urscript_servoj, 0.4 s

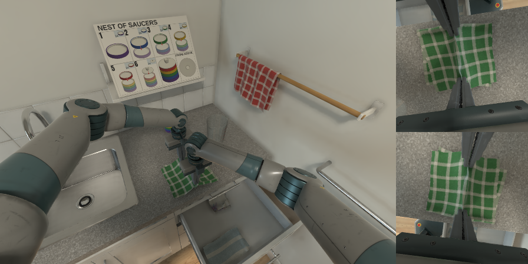R joints 57 1 -79 75 54 -88 32, 586 106 950, 4 3 -100, 62 -78 0, 2. L joints 79 25 -110 68 93 -63 -98, 695 196 952, -4 -3 -100, -63 78 0, 3. Torso joints 939. Base. Head 10 42. Camera 140 16 1671, 73 13 -67, 17 -99 0
servoj([0.9982, 0.0133, -1.3794, 1.3082, 0.9409, -1.5313, 0.5627]) # right
rq_move(251) # right
servoj([1.3786, 0.4319, -1.9268, 1.1787, 1.6230, -1.1035, -1.7086]) # left
rq_move(249) # left
set_torso([0.939])
set_base([0.000, 0.000, 0.0000])
set_head([0.1731, 0.7338])

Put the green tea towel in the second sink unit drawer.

servoj([1.0034, 0.0143, -1.3755, 1.3148, 0.9457, -1.5406, 0.5653]) # right
rq_move(255) # right
servoj([1.3854, 0.4348, -1.9246, 1.1854, 1.6242, -1.1102, -1.7055]) # left
rq_move(255) # left
set_base([0.000, 0.000, 0.0006])
set_head([0.1709, 0.7338])
